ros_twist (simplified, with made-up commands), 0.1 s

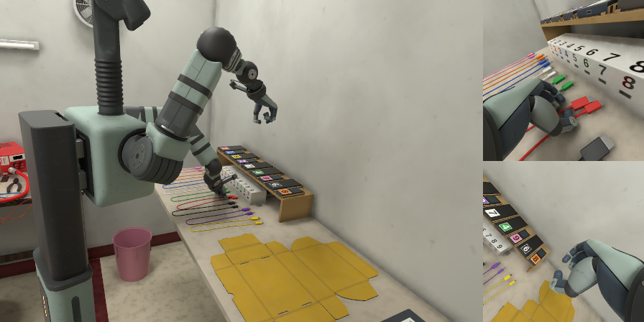R 535 -118 404, 1 4 -100, 98 -21 0, 11, tips 14 23 90, 14 56 91, 5 37 62, -9 34 55. L 600 131 -1, 46 -19 -87, -37 -93 0, 9, tips 15 -24 91, 15 -55 91, 6 -37 63, -8 -33 55. Base. Camera -264 -859 647, 65 68 -33, 74 -67 8

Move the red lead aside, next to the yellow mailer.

right_twist: {linear: {x: 0.000, y: 0.000, z: 0.000}, angular: {x: 0.00, y: 0.00, z: 0.00}}
right_gripper: {position: 0.011}
right_thumb: {thumb_x: 0.000, thumb_y: 0.000, thumb_z: 0.000}
right_index: {index_x: 0.000, index_y: 0.000, index_z: 0.000}
right_middle: {middle_x: 0.000, middle_y: 0.000, middle_z: 0.000}
right_ring: {ring_x: 0.000, ring_y: 0.000, ring_z: 0.000}
left_twist: {linear: {x: -0.003, y: -0.017, z: 0.000}, angular: {x: 0.00, y: 0.00, z: 0.00}}
left_gripper: {position: 0.009}
left_thumb: {thumb_x: 0.000, thumb_y: 0.000, thumb_z: 0.000}
left_index: {index_x: 0.000, index_y: 0.000, index_z: 0.000}
left_middle: {middle_x: 0.000, middle_y: 0.000, middle_z: 0.000}
left_ring: {ring_x: 0.000, ring_y: 0.000, ring_z: 0.000}
cmd_vel: {linear: {x: 0.000, y: 0.000}, angular: {z: 0.00}}
